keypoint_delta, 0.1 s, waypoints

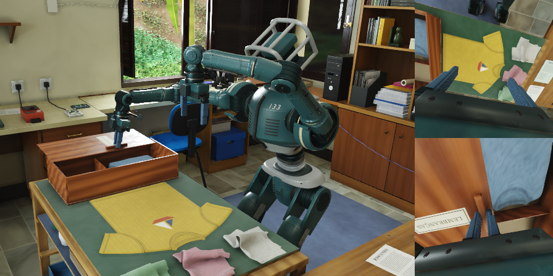R -378 627 1719, -15 98 -11, 58 0 -82, 14. L -34 384 1354, 0 100 0, 58 0 -81, 110. Base. Camera 764, 1 32 95, 100 -3 0

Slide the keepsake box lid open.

R498499507502500492496500501 L501500500 B500500500
